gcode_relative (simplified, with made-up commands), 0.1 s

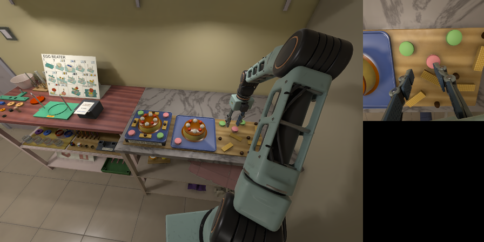R 531 -224 84, -1 1 -100, 3 -100 -1, 50. Base. Camera 0 127 694, 69 -7 -72, -10 -99 0

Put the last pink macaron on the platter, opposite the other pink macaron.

G91 G1 X1.2 Y-7.2 Z-5.8 A0.0 B0.0 C-0.3 S50.0
